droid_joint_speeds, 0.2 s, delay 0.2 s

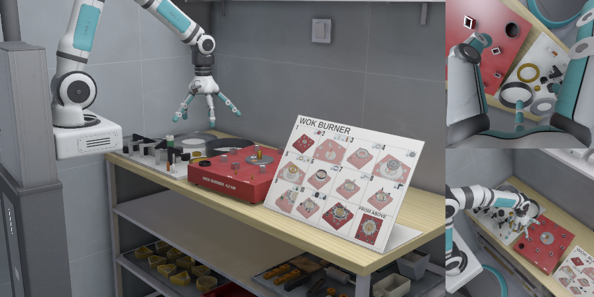R joints 5 10 120 0 50 -82, 492 -37 215, 0 0 -100, 21 98 0, 143, tips 0 -80 147, 112 -37 129, 47 64 147, -47 64 147, -112 -37 129. Torso joints 688. Base. Camera -443 -1584 626, 53 80 -28, 84 -55 -1

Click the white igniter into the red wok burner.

[-0.27, -0.23, 0.37, 0.02, -0.16, 1.37, 0.26, 0.000, 0.016, 0.000, 0.000, 0.000, 0.000, -0.017, -0.024, 0.000, 0.017, -0.024, 0.000, 0.000, 0.000, 0.000, 0.000, 0.000, 0.000, 0.00]
